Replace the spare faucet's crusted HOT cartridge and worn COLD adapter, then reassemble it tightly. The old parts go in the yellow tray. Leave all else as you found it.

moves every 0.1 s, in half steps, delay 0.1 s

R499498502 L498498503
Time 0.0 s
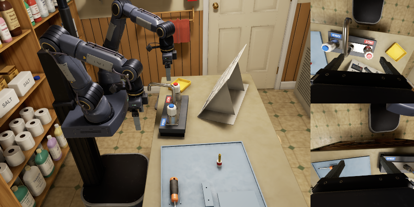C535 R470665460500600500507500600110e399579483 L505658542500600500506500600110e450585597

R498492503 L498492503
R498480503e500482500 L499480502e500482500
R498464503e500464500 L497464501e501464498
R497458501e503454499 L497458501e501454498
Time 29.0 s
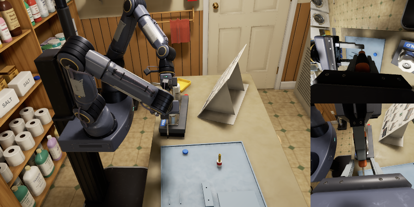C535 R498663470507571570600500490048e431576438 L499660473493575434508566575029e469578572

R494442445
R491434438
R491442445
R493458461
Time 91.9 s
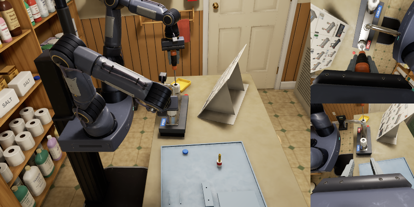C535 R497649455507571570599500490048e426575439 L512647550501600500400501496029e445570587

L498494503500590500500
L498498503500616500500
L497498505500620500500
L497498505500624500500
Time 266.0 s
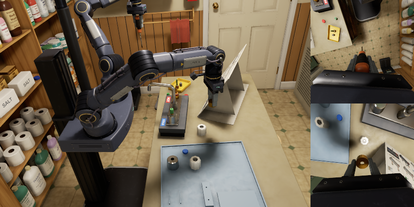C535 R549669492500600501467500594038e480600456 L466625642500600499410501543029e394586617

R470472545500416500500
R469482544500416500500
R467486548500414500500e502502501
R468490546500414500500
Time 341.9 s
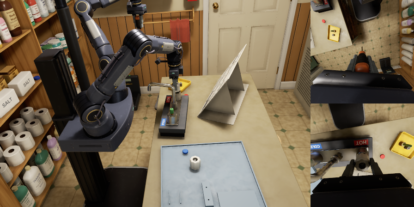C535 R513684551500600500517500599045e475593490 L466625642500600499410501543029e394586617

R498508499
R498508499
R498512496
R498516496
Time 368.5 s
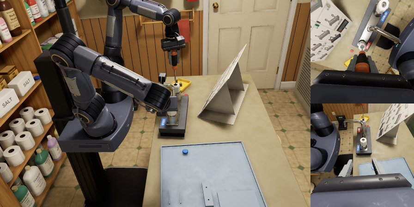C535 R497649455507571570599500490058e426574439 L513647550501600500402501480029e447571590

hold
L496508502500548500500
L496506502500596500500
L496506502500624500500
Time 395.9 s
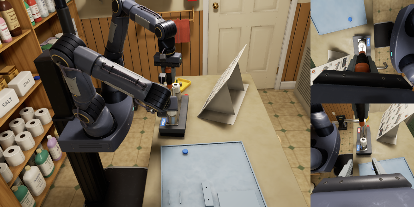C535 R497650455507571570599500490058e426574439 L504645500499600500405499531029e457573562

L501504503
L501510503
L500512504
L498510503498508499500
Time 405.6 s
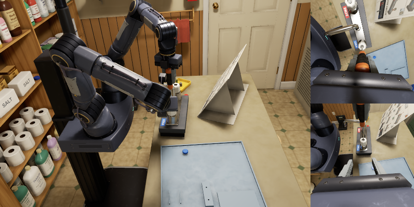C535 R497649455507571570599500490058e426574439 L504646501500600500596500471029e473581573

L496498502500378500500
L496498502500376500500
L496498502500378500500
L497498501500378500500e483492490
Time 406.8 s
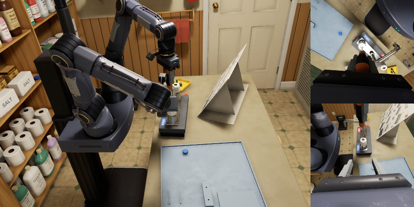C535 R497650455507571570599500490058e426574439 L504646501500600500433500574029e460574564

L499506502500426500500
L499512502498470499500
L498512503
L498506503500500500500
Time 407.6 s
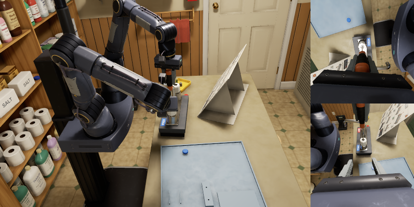C535 R497650455507571570599500490058e426574439 L504647500500600500407500538029e458574563

L497506505500598500500
L497506505500622500500
L497506505500624500500e528510519
L497506505500626500500
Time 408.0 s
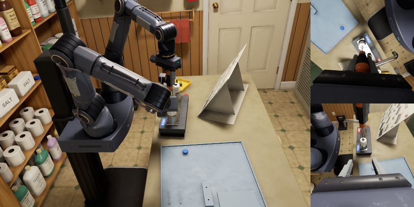C535 R497650455507571570599500490058e426574439 L504647501500600500447500585029e462575566

L497506505500626500500
L497506505500624500500
L498506503501626498500
L498506503502626501500
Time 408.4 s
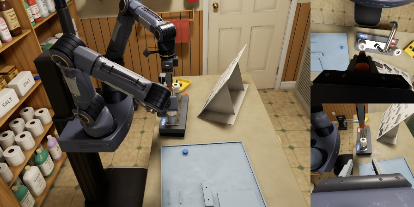C535 R497650455507571570599500490058e426574439 L504647501500600500531500595029e466577569

L500506504502626501500
L500506504500624500500
L499506506500624500500
L500506504500626500500e532520517
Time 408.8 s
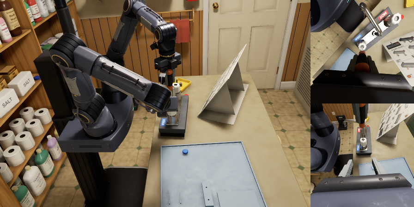C535 R497650455507571570599500490058e426574439 L504647501500600500592500539029e471579572

L500506504500626500500
L500506504500626500500
L500506504500626500500
L499506502501626498500
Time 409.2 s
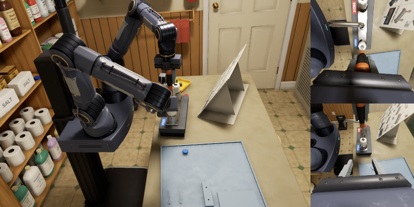C535 R497650455507571570599500490058e426574439 L504647501500600500589500453029e476583575

L499506502501624498500
L501508503500626500500
L501508503500624500500e536530510
L499508502500624500500e537532508
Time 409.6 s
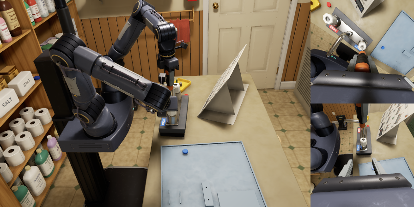C535 R497650455508571570599500490058e426574439 L504647501500600500523500403029e482587576

L499506502500618500500e532530505
L501498503500576500500
L498492503500524500500
L498490503500460500500
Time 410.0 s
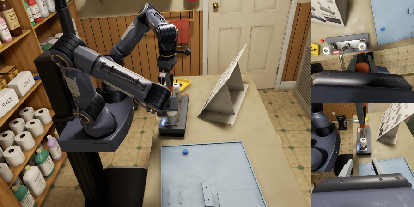C535 R497650455507571570599500490058e426574439 L504647501500600500459500409029e486591577

L497492505500410500500
L498496503500382500500
L498498503500378500500
L498498503500376500500
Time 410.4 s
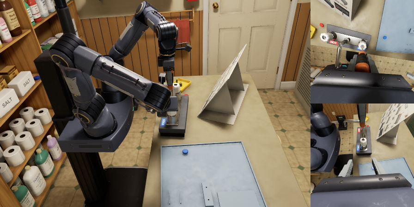C535 R497649455507571570599500490058e426574439 L504646501500600500520500402029e480586576

L496498502501378498500e476482493
L496498502500378500500
L496498502500378500500
L496498502500378500500
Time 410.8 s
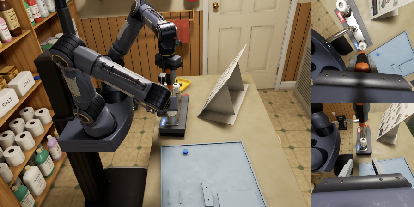C535 R497650455507571570599500490058e426574439 L504646501500600500587500451029e475582574

L496498502500376500500
L496498502500376500500
L496498502500376500500
L497498501500380500500
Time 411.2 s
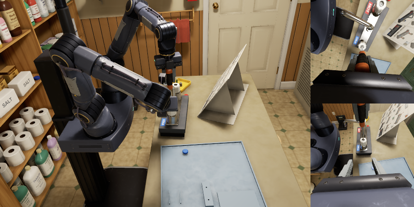C535 R497650455507571570599500490058e426574439 L504646501500600500593500535029e470579571

L497498501500378500500
L497498501500378500500
L497498501498376499500e483492490
L497498501498378499500
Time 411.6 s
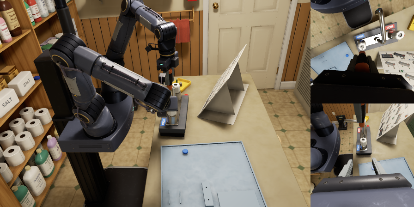C535 R497650455507571570599500490058e426574439 L504646501499600500533500594029e465576568

L499498502500378500500
L499498502500378500500
L499498502500378500500
L499498502500378500500
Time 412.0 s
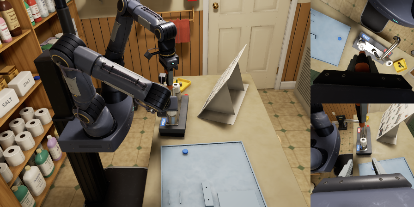C535 R497650455507571570599500490058e426574439 L504646501500600500450500587029e461575565

L499500502500384500500
L499508502500424500500
L499514502501470498500
hold
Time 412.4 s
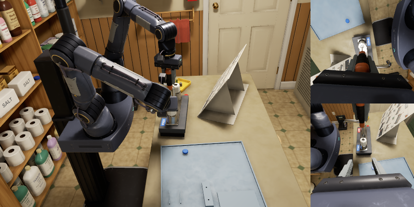C535 R497650455507571570599500490058e426574439 L504647500500600500408500538029e459574563

L498506503500500500500
hold
hold
L498508503500548500500
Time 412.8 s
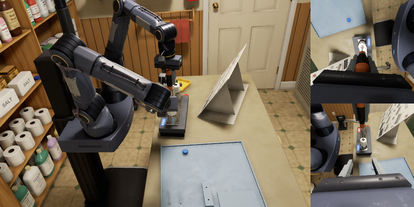C535 R497650455507571570599500490058e426574439 L504647500500600500407500538029e459574563

L497508505500596500500
L497508505500624500500
L497508505500626500500
L497508505501626498500
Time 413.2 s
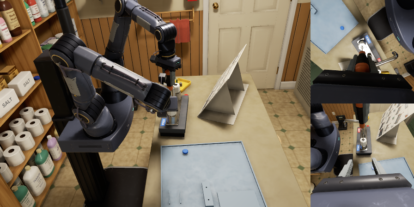C535 R497650455507571570599500490058e426575439 L504647501500600500447500585029e462575566

L497508505501626498500e529512518
L499508506502624501500
L500508504502626501500
L499508506502624501500
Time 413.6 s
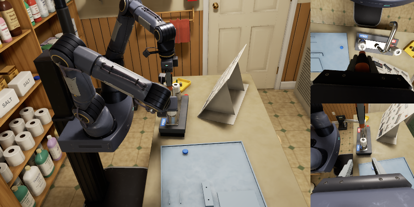C535 R497650455508571570599500490058e426574439 L504647501500600500531500595029e467577569

L499508506501626498500
L499508506500626500500
L500508504500628500500
L500508504502624501500
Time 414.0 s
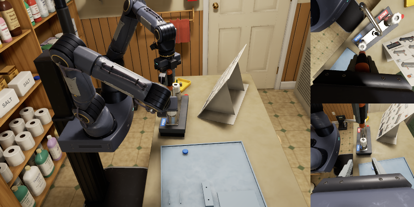C535 R497650455508571570599500490058e426574439 L504647501500600499593500538029e471579572

L500508504503624499500
L500508504501624498500e532522512
L500508504500626500500
L502508504500626500500
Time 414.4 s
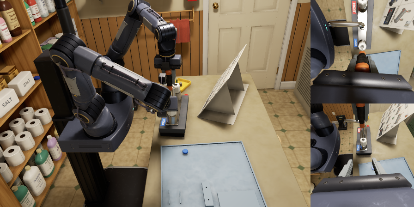C535 R497650455508571570599500490058e426574439 L504647501501600500589499455029e477583575

L501508503502626501500
L501508503500624500500
L501508503500624500500
L498508503500626500500
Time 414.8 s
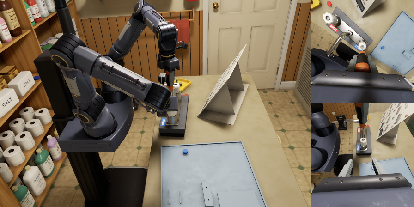C535 R497650455507571570599500490058e426574439 L504647501500600500522500403029e482588576

L499506502500616500500e534530506
L498500503500578500500
L500492504500526500500
L498492503500460500500
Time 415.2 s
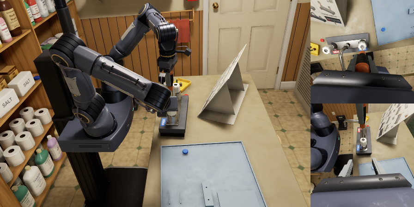C535 R497650455507571570599500490058e426574439 L504647501500600500459500409029e486591577

L497492505501410498500
L498496503501384498500
L498498503500378500500
L498498503500378500500
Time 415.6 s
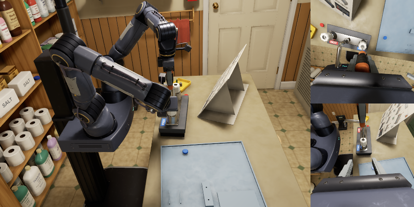C535 R497649455507571570599500490058e426574439 L504646501500600500520500402029e481586576

L496498502498378499500e476482493
L496498502498380499500
L496498502500378500500
L496498502500376500500
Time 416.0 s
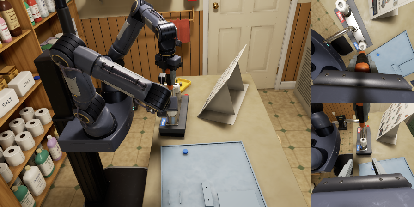C535 R497650455507571570599500490058e426574439 L504646501500600500587500451029e475582574

L496498502500376500500
L496498502500378500500
L496498502500378500500
L497498501500376500500
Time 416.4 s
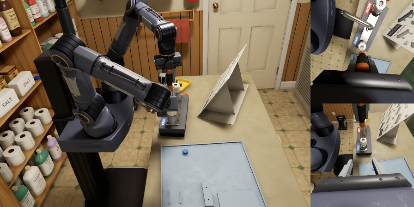C535 R497649455507571570599500490058e426574439 L504646501500600500594500535029e470579571

L497498501500376500500
L497498501498376499500e483492490
L497498501498376499500
L499498502500380500500
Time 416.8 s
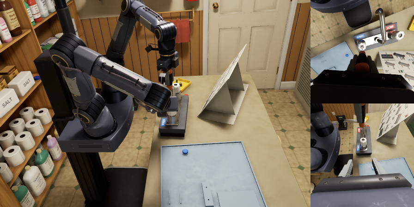C535 R497650455507571570599500490058e426574439 L504646501500600500534500594029e466577569

L499498502500376500500
L499498502500376500500
L499498502498378499500
L499498502500376500500
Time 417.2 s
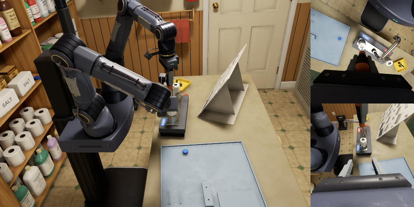C535 R497650455507571570599500490058e426574439 L504646501500600500450500587029e461575566

L499500502500384500500
L499506502500428500500
L499512502498470499500
L498512503500494500500
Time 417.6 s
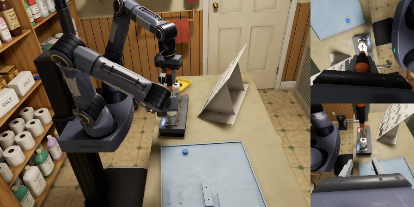C535 R497650455507571570599500490058e426574439 L504647500500600500408500539029e459574563

hold
L498508503
hold
L498508503501510498500
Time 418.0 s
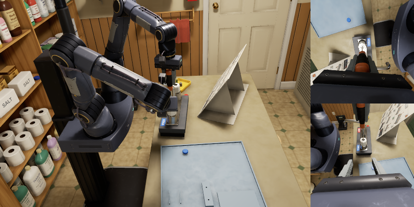C535 R497650455507571570599500490058e426575439 L504647500500600500407500537029e459574563

L496508502501550498500
L495508504501594498500
L497506505500618500500
L499508506500622500500
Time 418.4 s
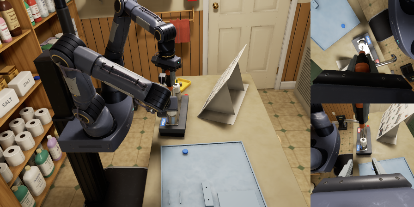C535 R497650455507571570599500490058e426575439 L504647500500600500438500578029e461574565

L497508505502628501500
L498508503502626501500e530512516
L497508505502624501500e532514517
L499508506500626500500
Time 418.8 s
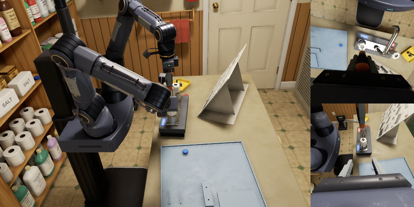C535 R497649455508571570599500490058e426574439 L504647501500600500520500598029e466576568

L499508506500626500500
L500508504500628500500
L500508504502626501500
L500508504503624499500
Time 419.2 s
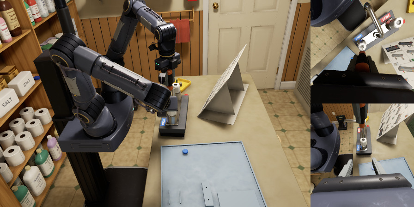C535 R497650455507571570599500490058e426574439 L504647501500600500588500548029e471579572

L500508504501624498500
L500508504500624500500
L500508504500624500500
L501508503500628500500e535526512
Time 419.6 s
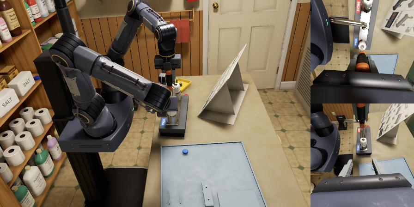C535 R497650455507571570599500490058e426574439 L504647501500600500593500464029e475582574

L501508503500626500500e535528512
L501508503500624500500e534528509
L499508502500626500500e532526510
L499508502500624500500e533526508
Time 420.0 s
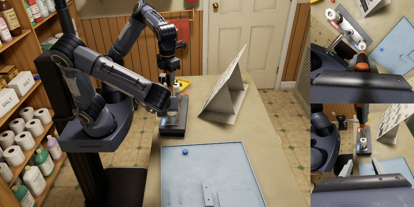C535 R497649455507571570599500490058e426574439 L504647501500600500533500406029e481587576

L499508502500626500500e533528508
L498506503500618500500e529528506
L498500503500578500500
L498492503500524500500
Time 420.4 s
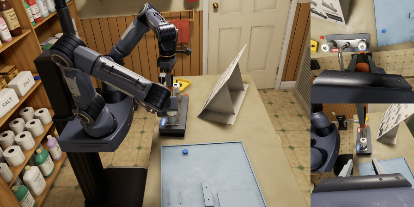C535 R497650455507571570599500490058e426574439 L504647501500600500460500408029e486591577

L500492504500460500500
L498492503500410500500
L498496503500382500500
L496498502500376500500
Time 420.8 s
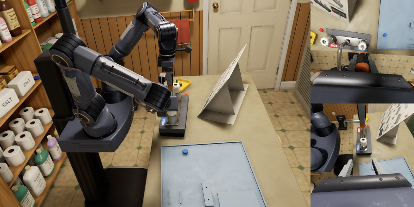C535 R497649455507571570599500490058e426574439 L504647501500600500510500400029e482588576

L497498505500378500500
L498498503500378500500e476482493
L496498502500378500500
L496498502500376500500
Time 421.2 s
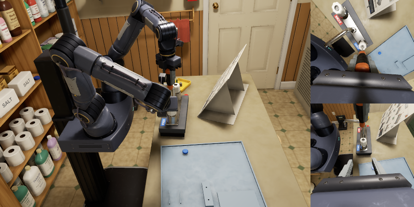C535 R497650455507571570599500490058e426574439 L504647501500600500582500443029e477583575

L496498502500380500500
L496498502500378500500
L497498501500378500500
L496498502500378500500
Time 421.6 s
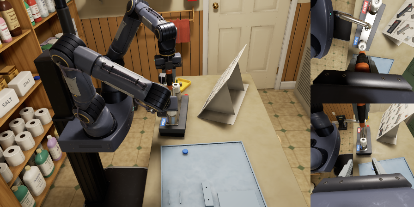C535 R497649455507571570599500490058e426574439 L504647501500600500597500525029e471580572

L497498501500378500500e483488490
L497498501500378500500
L499498502500380500500
L499498502500378500500
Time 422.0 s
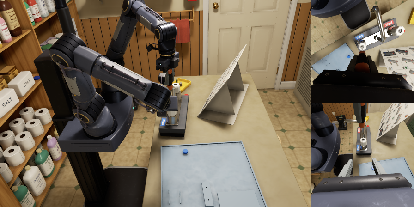C535 R497650455507571570599500490058e426574439 L504647501500600500544500590029e467577569

L497498501500378500500
L497498501500378500500
L499498502500376500500
L499498502501378498500
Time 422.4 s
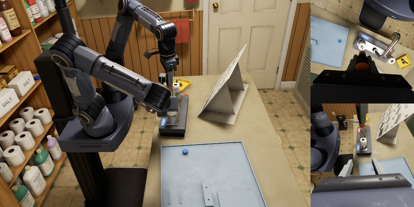C535 R497650455507571570599500490058e426574439 L504647501499600500460500591029e463575566

L499498502501378498500
L499500502498386499500
L498506503498426499500
L498514503
